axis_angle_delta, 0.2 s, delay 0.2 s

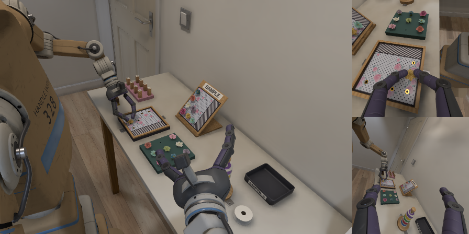R 350 -233 372, 35 93 -7, 86 -29 43, 126, tips 0 -74 146, 0 74 147. L 342 315 48, 27 -61 -74, -92 -39 -1, 11, tips 0 15 145, 0 -13 146. Base. Camera 157 -562 718, 33 73 -60, 92 -38 5

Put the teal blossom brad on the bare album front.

right position: 0.0 0.0 0.0; rotation: 0.02 -1.00 -0.03 0.1
left position: 1.0 -6.2 2.1; rotation: 0.16 0.22 0.96 2.4; gripper: 3.3; thumb: 0.0 1.0 0.1; index: 0.0 -1.2 0.1
base: 0.0 0.0 0.0
